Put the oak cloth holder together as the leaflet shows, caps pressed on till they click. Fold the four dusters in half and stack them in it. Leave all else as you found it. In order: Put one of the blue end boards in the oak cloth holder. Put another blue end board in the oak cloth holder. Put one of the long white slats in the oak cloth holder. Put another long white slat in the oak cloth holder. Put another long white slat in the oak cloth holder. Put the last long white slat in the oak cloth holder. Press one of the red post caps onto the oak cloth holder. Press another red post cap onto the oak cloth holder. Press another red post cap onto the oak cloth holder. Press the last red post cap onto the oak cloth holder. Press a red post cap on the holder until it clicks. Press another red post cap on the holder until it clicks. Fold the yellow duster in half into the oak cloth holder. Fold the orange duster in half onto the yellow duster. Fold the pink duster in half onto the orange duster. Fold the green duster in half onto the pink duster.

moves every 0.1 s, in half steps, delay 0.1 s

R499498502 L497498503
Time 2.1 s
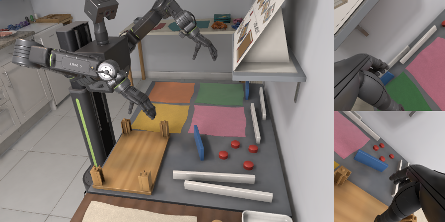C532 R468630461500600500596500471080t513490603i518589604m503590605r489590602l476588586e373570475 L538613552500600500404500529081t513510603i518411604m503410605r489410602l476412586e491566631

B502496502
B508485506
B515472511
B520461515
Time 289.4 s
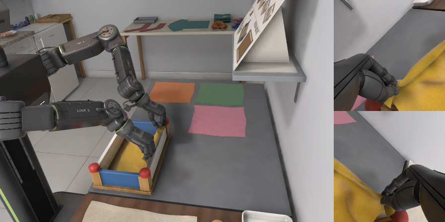C532 R474648424508600499598492481000t513533605i518544606m504542605r489538602l477540592e398577378 L483652469508600499402508519000t514469604i519458606m502463605r489462603l476460592e432579539

R486512502497498485500 L483514505497498485500
R486512502497498485500 L485514503498498486500
R489510501497498488500 L486512502497498488500
R492508501498498490500 L490510502498498490500
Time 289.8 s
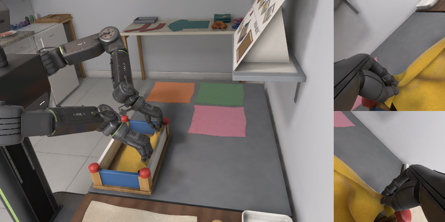C532 R472651424517599497597483482000t513533605i518544606m504542604r489538602l477540592e398579376 L480655469517599498403517518000t514469604i519458606m502463605r489462603l476460592e433581541

R494506501501498493500 L493506502
R494502501501500496500 L496502502500500497500
hold
hold
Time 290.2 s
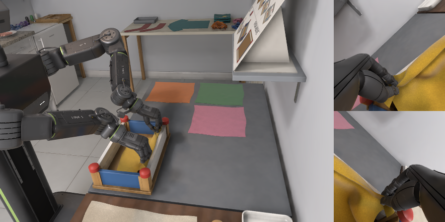C532 R471652425521598497596479483000t513533605i518544606m504542604r489538602l477540592e397581375 L479656469520598497404521517000t514469604i519458606m502463605r489462603l476460592e433583541

hold
hold
R494490501499500504500e501486506 L494490501500500503500
R490480502499500507500e498478506 L490480502501498506500
R485468503501500511500e493468505 L486466504502498510500e493470499
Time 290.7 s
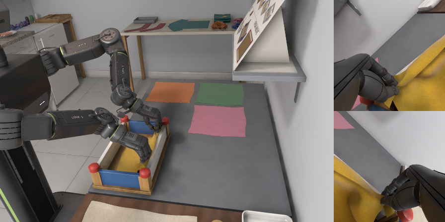C532 R471651425520598497596479483000t513533605i518544606m504542604r489538602l477540592e397581375 L479656469520598497404520517000t514469604i519458606m502463605r489462603l476460592e433582541

R481458505503502515500 L483456505503496512500e490462502
R478452505503502518500 L481452505502496517500e489460504
R475452506502502520500 L478450505502496517500
R471452507502502517500 L475450506502494517500
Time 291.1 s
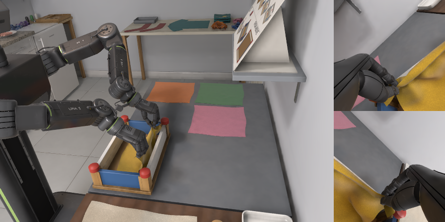C532 R468645425512599498598488482000t513533605i518544606m504542604r489538602l477540592e396574376 L477649470513599498402513515000t514469604i519458606m502463605r489462603l476460592e431576542

R465450508502500514500 L471450507502492514500
R461448507501500511500 L465450508503492512500
R459450506501500511500 L460452509501490511500
R458450507501500511500 L458452507501490511500
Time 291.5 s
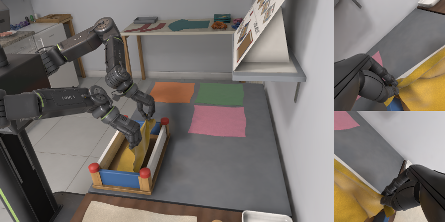C532 R462636427503600499598497481000t513533605i518544606m504542604r489538602l477540592e392568375 L471640471503600499401503511000t514469604i519458606m502463605r489462603l476460592e429571544

R458452507501502511500 L457452509500490510500e482468506
R457452509502500510500 L457452509501490511500e482466503
R458452507502500510500 L458452510502488510500e479458501
R458450507501500511500 L458452507501488511500e476452498
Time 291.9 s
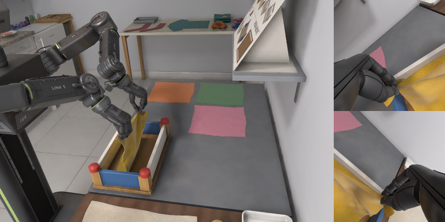C532 R455628428497600500598503481000t513533605i518544606m504542604r489538602l477540592e388564374 L464632473497600499400497505000t514469604i519458606m502463605r489462603l476460592e425565546

R458452507501502511500 L458452507500488510500e474454497
R457452509501500511500 L457454509500490510500e472454500
R457452509502500510500e477474500 L458454510502490510500e468452498
R460458509501500508500e475466506 L460458509502490510500e465452495
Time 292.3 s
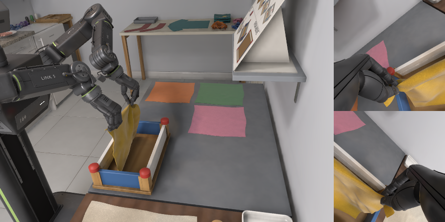C532 R448620429491600501598509480000t513533605i518544606m504542604r489538602l477540592e384559373 L457624474492600499400492498000t514469604i519458606m502463605r489462603l476460592e421556546

R463464508501500508500e474462510 L463464508501492508500e467454494
R465470508e478470508 L464472507499494507500e473466499
R468476508501500506500e483480502 L467478506501494506500
R471482505e484484500 L471482507499496504500
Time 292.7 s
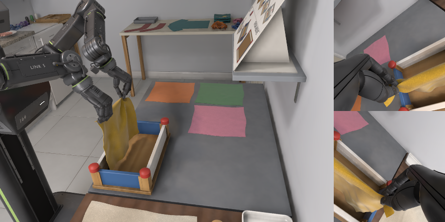C532 R440612431486599502597514481000t513534605i518545606m504542605r489538602l477540592e379553374 L449617476486599499401486492000t514469604i519458606m502463605r489462603l476460592e414548546

R476484504502500504500e485482503 L475486506500496503500
R481488505e485482506 L481488505500498503500
R485490503500500503500e488484508 L485492503e490490497
Le491490495
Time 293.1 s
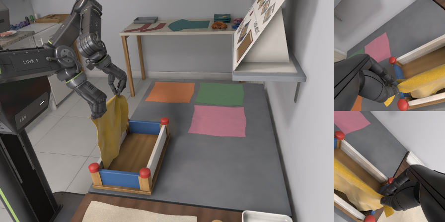C532 R436610432484599503597517481000t513534605i518545606m504542605r489538602l477540592e376549374 L445614477484599498402484489000t514469604i519458606m502463605r489462603l476460592e412546547

hold
L497498500
hold
hold
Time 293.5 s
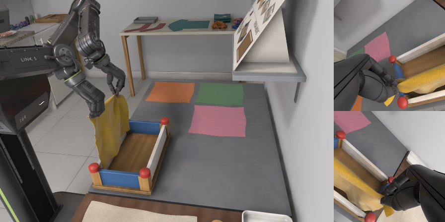C532 R435609432483598503597517481000t513534605i518545606m504542605r489538602l477540592e375548375 L444614477483599498402483489000t514469604i519458606m502463605r489462603l476460592e411545547

hold
hold
hold
hold
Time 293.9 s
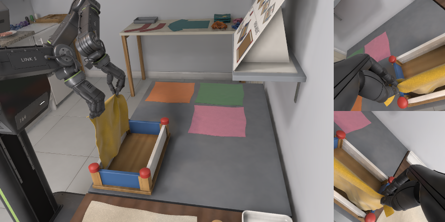C532 R435609432483598503597517481000t513534605i518545606m504542605r489538602l477540592e375548375 L444613477483599498402483489000t514469604i519458606m502463605r489462603l476460592e411545547

hold
R497502500 L497504500
R496508502 L496508502
R494516501501502498500 L496514502
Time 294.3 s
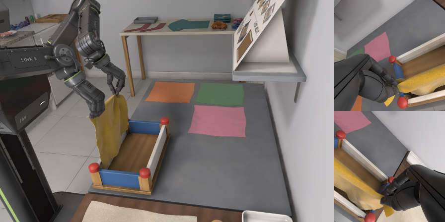C532 R435609432483598503597517481000t513534605i518545606m504542605r489538602l477540592e375548375 L444614477483599498402483489000t514469604i519458606m502463605r489462603l476460592e411545547

R493522502500502497500 L496520502498498499500
R494524501501502496500 L497522500
R497522500 L500522500500500497500
R506520499499500494500 L507520498501502496500
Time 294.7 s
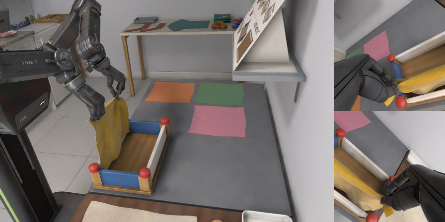C532 R434613432484599503597516480000t513534605i518545606m504542605r489538602l477540592e376549375 L444617477484599498402484489000t514469604i519458606m502463605r489462603l476460592e412545546

R512516497498500493500 L512516497501504493500
R518514497499500492500 L518512497501504493500
R518514497499500492500 L518510497502504491500
R518514497499500492500 L520512498502504491500
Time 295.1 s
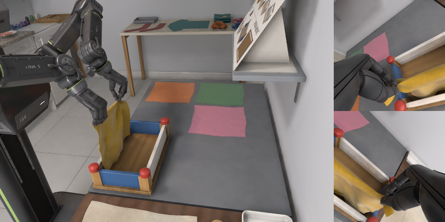C532 R437616432488599503597512480000t513534605i518545606m504542605r489538602l477540592e377550374 L446620477487599498401487491000t514469604i519458606m502463605r489462603l476460592e413547545

R519516495498500493500 L521516496500504490500
R522520495499500492500 L522520495499504492500
R525524494499500492500e515506510 L524522496499506492500
R525526494498500490500e517508508 L524522496499506492500
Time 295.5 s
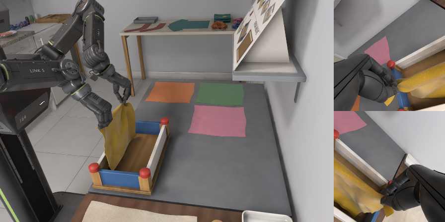C532 R441619431492600502598508479000t513534605i518545606m504542605r489538602l477540592e379552375 L450623476492600499401492493000t514469604i519458606m502463605r489462603l476460592e415548543

R524524496498500490500e517510508 L524522496500506490500
R521522496499500492500 L521520496501506493500
R518520497499500494500 L518518497501506493500
R514514496499500494500 L512514497e517522501
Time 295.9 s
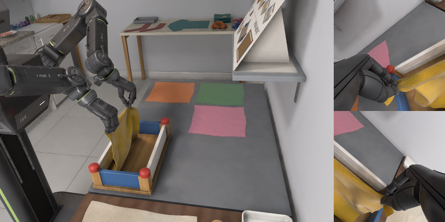C532 R446624430498600501598502480000t513534605i518545606m504542605r489538602l477540592e382553376 L455627475497600500400497497000t514469604i519458606m502463605r489462603l476460592e418550542

R510510498 L510510498499502494500e517524504
hold
hold
L499500502500500500500
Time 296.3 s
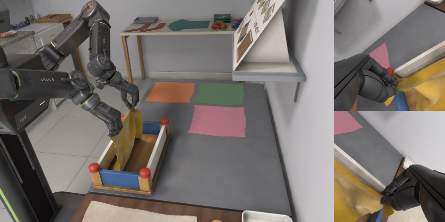C532 R448626429500600501598500480000t513534605i518545606m504542604r489538602l477540592e384555376 L458630474500600500400500499000t514469604i519458606m502463605r489462603l476460592e420554542

hold
hold
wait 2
R496496502499498502500 L493492502500498503500
R493492502499498504500 L488484503499496504500
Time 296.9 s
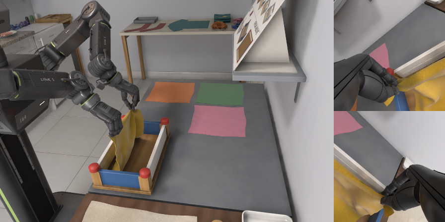C532 R448626429500600501598500480000t513534605i518545606m504542604r489538602l477540592e384555376 L458630474500600500400500499000t514469604i519458606m502463605r489462603l476460592e420554542

R490486502501496506500 L481472505499492507500
R486484504501494508500 L475464506500490510500
R485482503501494511500 L472460506500488513500
R485482503501494511500 L472460506500488513500
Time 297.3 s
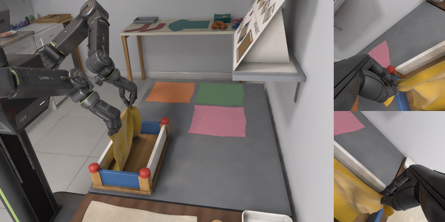C532 R447625430497600500598503481000t513534605i518545606m504542605r489538602l477540592e383554376 L455627475497600499400496495000t514469604i519458606m502463605r489462603l476460592e418552543

R486480504501494511500 L472462506500488513500
R486482504501492511500 L471464507500486513500e478472498
R486484504501490511500 L468472508498486512500e472466493
R486486504502488510500 L467480506498484509500e475470493
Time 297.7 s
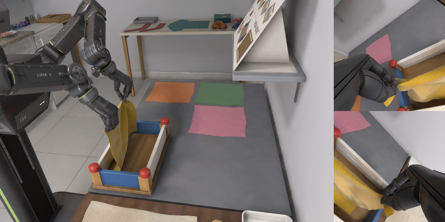C532 R445622431490600501598510485000t513534605i518545606m504542605r489538602l477540592e381553375 L450620476489599498401489488000t514469604i519458606m502463605r489462603l476460592e415549545

R488488503501486508500 L464488507498482509500e484482495
R490490502501486508500 L464492507499482507500e490488497
R492492504499484507500 L467498506499484507500e489488494
R492494504499484507500 L471502505499486507500e489486491
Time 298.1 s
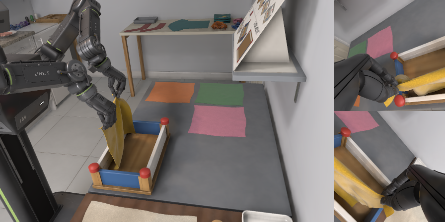C532 R442619431483599501598517494000t513534605i518545606m504542605r489538602l477540592e381554374 L444616477483598495404482476000t514469604i519458606m502462605r489462603l476460592e411544544

R493496502501488506500 L479510504e496492492
L489516501e503500493
R498502499501500498500 L500520500500502500500
R501506498499506494500 L507520501501504498500
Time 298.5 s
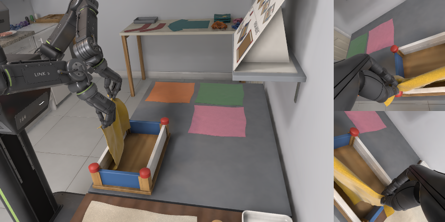C532 R441619432480598499598520502000t513534605i518545606m504542605r489538602l477540592e381555373 L440618478480598494407479471000t514469604i519458606m502462605r489462603l476460592e410542543

R503508497499510492500 L514518498501508496500
R504508498499514492500 L520516498501510493500
R505510497499514492500 L524514496502512491500
R508510496499514492500e504494508 L524514496502512491500
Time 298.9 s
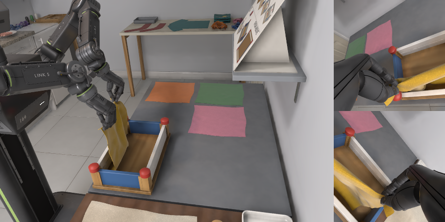C532 R442620431484599500599516496000t513534605i518545606m504542605r489538602l477540592e381554373 L442622477482598495405481475000t514469604i519458606m502462605r489462603l476460592e412544542

R508512496499512492500e504494508 L527514496502514491500
R510510498499510492500 L528516494502514491500
R510510498499508492500 L528518494500514490500
R511512496499508492500 L528520494500512490500i496520490
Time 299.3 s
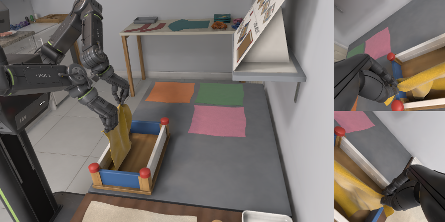C532 R444622430489599501599511489000t513534605i518545606m504542605r489538602l477540592e381554375 L448624476487599498403486482000t514469604i519458606m502462605r489462603l476460592e414546541

R511512496499508492500 L528522494500512490500e521522496
R510512498499508492500 L529520493500512490500e526530500
R510510498498508493500 L526520493502512491500e523530503
R507508498499506494500 L521516496501510493500e517522501
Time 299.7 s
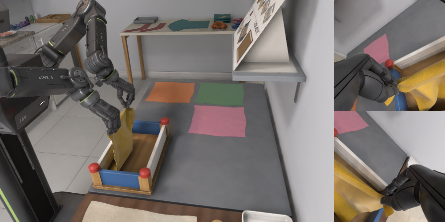C532 R446624430493600501598507484000t513534605i518545606m504542604r489538602l477540592e383554376 L452628475491600499401491489000t514469604i519458606m502463605r489462603l476460592e418549540

R504506498498506496500 L515512497499508494500
R501504498 L511506499499506494500
R500502500 L506504499
hold
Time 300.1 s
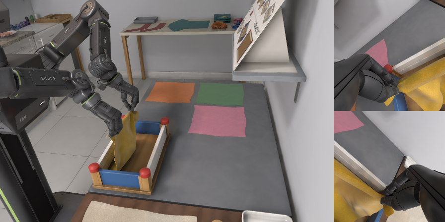C532 R448626429496600500598504480000t513534605i518545606m504542604r489538602l477540592e384554377 L457631474496600500400496496000t514469604i519458606m502463605r489462603l476460592e420552540

hold
hold
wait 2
R500498500501500498500
R503502500 L503496500500504500500
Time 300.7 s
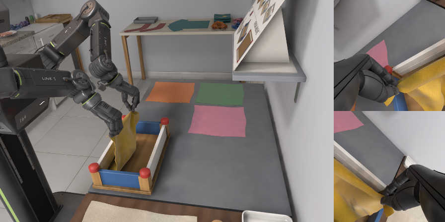C532 R448626429497600500598503480000t513534605i518545606m504542604r489538602l477540592e384554377 L457631474496600500400496496000t514469604i519458606m502463605r489462603l476460592e420552540

R507506498 L508494499500508497500e507514511
R512510497500502497500 L517492498500512497500
R518512497499502494500 L521492499501516496500e511524519
R521514496 L525494497499518494500
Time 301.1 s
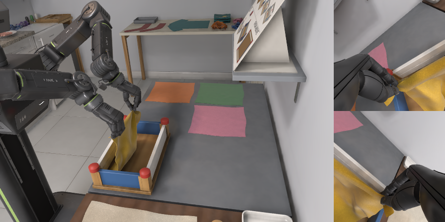C532 R450628429498600500598502479000t513534605i518545606m504542604r489538602l477540592e385555377 L460630473497600500400497501000t514469604i519458606m502463605r489462603l476460592e421554541

R521516496501500496500 L525500497499518494500
R521518496 L525506497500516497500
R522522495500500497500 L524514496500512497500
R522522495 L524520496498508499500e517530501
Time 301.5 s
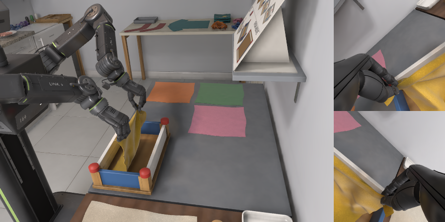C532 R454630428500600501598500479000t513534605i518545606m504542604r489538602l477540592e387557377 L464631473500600500401500511000t514469604i519458606m502463605r489462603l476460592e422557544

R522524495 L522522495498506499500e520540503
R521522496e519534495 L521524496500506500500e520538503
R521522496e519536495 L521524496500506500500
R521522493500502500500 L521524496500506500500
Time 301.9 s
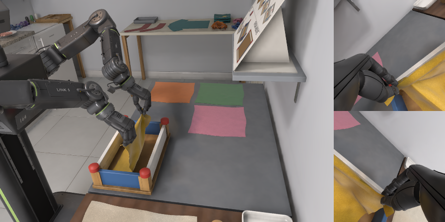C532 R459635427500600500598500479000t513534605i518545606m504542604r489538602l477540592e390561378 L469635472500600500401500516000t514469604i519458606m502463605r489462603l476460592e425563544

R521524493 L521524496500506500500
R519520495 L518522497498506499500
R515518497 L515518497498506499500
R511512499 L511512499
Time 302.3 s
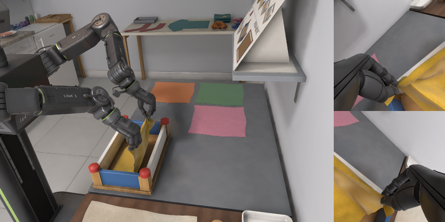C532 R463639426500600500598500478000t513534605i518545606m504542604r489538602l477540592e393566378 L473640471500600500402500520000t514469604i519458606m502463605r489462603l476460592e427567543

R507508498 L507508501
R504504498 L503504500501502498500
hold
hold
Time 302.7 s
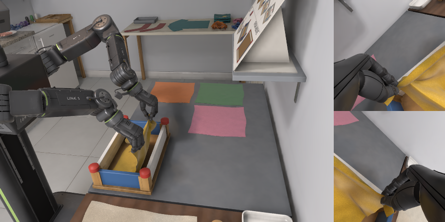C532 R465641426500600500598500478000t513534605i518545606m504542604r489538602l477540592e394567379 L475641471500600500402500522000t514469604i519458606m502463605r489462603l476460592e428568543

hold
hold
R497498500
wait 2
R492490501 L493492502499498502500
R485482503 L485484503499496502500
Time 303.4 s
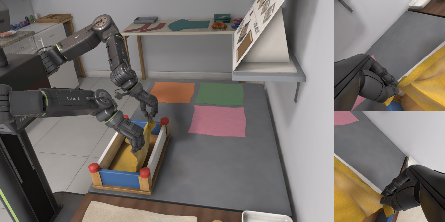C532 R465641426500600500598500478000t513534605i518545606m504542604r489538602l477540592e395567379 L475641471500600500402500522000t514469604i519458606m502463605r489462603l476460592e428568542

R476470504502500501500 L475474506500494503500
R471460505500500503500 L468466508500492503500
R467456506500498503500 L465462508500490503500e485472506
R467454506499498504500 L465462508500490503500
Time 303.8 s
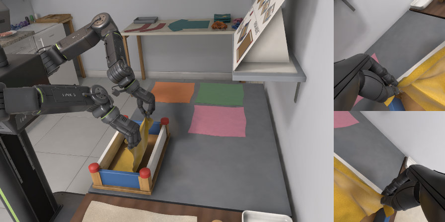C532 R462637427500600501598501478000t513534605i518545606m504542604r489538602l477540592e392565377 L471638471499600500402499518000t514469604i519458606m502463605r489462603l476460592e427566544

R465454508501498506500e478472495 L465462508502490504500
R467454506e477472497 L465462505502490504500
R467454506502500504500e475472496 L464462507502490504500
R465454505 L465462508501490506500
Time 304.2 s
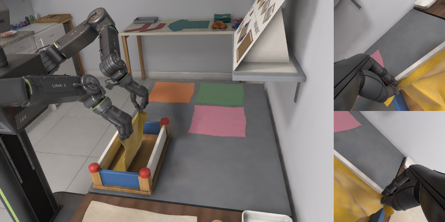C532 R456629428497600501598503479000t513534605i518545606m504542604r489538602l477540592e388560376 L465631473497600500401497512000t514469604i519458606m502463605r489462603l476460592e424561545

R465454505501500506500 L465462508501490506500
R464454507 L465462508499490504500
R465454508 L464462507500488503500
R464456507500498503500 L463464508502488501500
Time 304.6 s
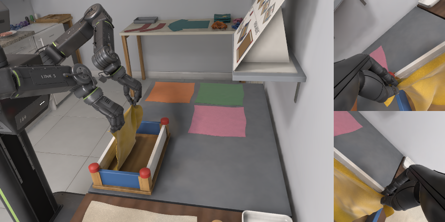C532 R450620429495600502598505479000t513534605i518545606m504542604r489538602l477540592e383555375 L459624474494600500400494506000t514469604i519458606m502463605r489462603l476460592e421557547

R463458508 L461466507502486501500e477464494
R461460507 L461466507502484501500e469454491
R464462507 L465470508502484501500e470456489
R467468506 L468474508502486501500e472462490
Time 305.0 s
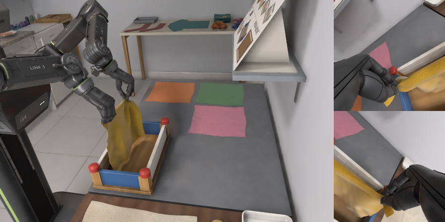C532 R443613431494600502598506480000t513534605i518545606m504542604r489538602l477540592e379552374 L453618475494600499400494497000t514469604i519458606m502463605r489462603l476460592e416551547

R477476507 L477480507500490500500e475468490
R483484505 L483486505500494500500e479474491
R490490502 L490492502500496500500e487484494
hold
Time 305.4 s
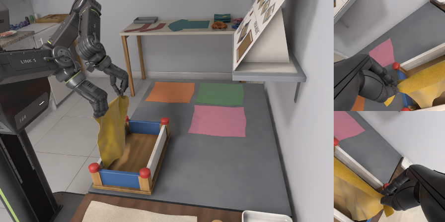C532 R439608432494600502598506480000t513534605i518545606m504542604r489538602l477540592e376550373 L448614476494600499401493490000t514469604i519458606m502463605r489462603l476460592e411545546

hold
hold
hold
hold
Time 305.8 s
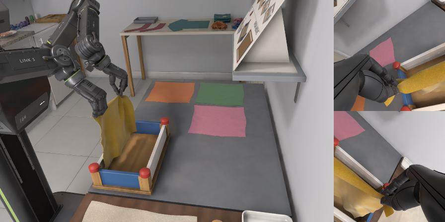C532 R438608432494600502598507480000t513534605i518545606m504542604r489538602l477540592e375550373 L448614476493600499401493489000t514469604i519458606m502463605r489462603l476460592e411544545

hold
hold
hold
hold
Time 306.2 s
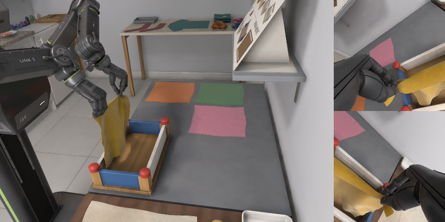C532 R438608432494600502598507480000t513534605i518545606m504542604r489538602l477540592e375550373 L448614476493600499401493489000t514469604i519458606m502463605r489462603l476460592e411544545

hold
hold
hold
hold
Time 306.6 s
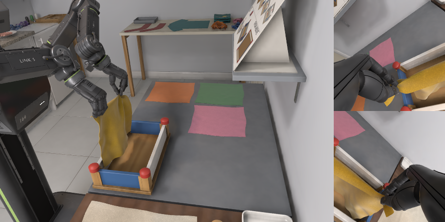C532 R438608432494600502598507480000t513534605i518545606m504542604r489538602l477540592e375550373 L448614476493600499401493489000t514469604i519458606m502463605r489462603l476460592e411544545

hold
hold
hold
hold
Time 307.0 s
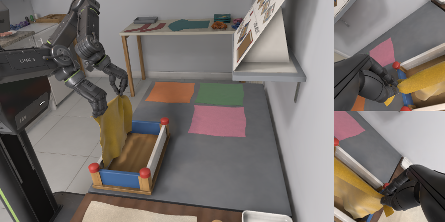C532 R438608432494600502598507480000t513534605i518545606m504542604r489538602l477540592e375550373 L448614476493600499401493489000t514469604i519458606m502463605r489462603l476460592e411544545

hold
hold
hold
hold
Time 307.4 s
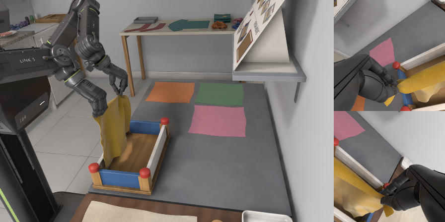C532 R438608432494600502598507480000t513534605i518545606m504542604r489538602l477540592e375550373 L448614476493600499401493489000t514469604i519458606m502463605r489462603l476460592e411544545

hold
hold
hold
hold
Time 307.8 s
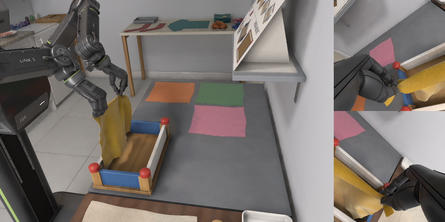C532 R438608432494600502598507480000t513534605i518545606m504542604r489538602l477540592e375550373 L448614476493600499401493489000t514469604i519458606m502463605r489462603l476460592e411544545

hold
hold
hold
hold
